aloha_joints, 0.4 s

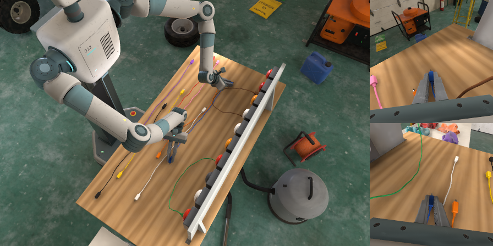R joints 69 3 -122 81 -120 99 -13, 549 -131 17, 19 -68 -71, -96 -26 0, 14. L joints 64 47 -113 95 -156 81 -43, 594 483 18, 37 61 -71, 86 -52 0, 14. Torso joints 875. Base. Camera 911 -521 1446, -26 38 -89, 85 53 -2
[1.117, 0.828, -1.969, 1.663, -2.715, 1.413, -0.758, 0.11, 1.204, 0.047, -2.124, 1.407, -2.101, 1.734, -0.224, 0.11, 0.875, 0.000, 0.000, 0.000]

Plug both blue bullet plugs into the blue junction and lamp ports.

[1.157, 0.971, -2.002, 1.965, -2.792, 1.526, -0.752, 0.00, 1.263, 0.074, -2.119, 1.635, -2.083, 1.832, -0.128, 0.00, 0.875, 0.000, 0.000, 0.000]
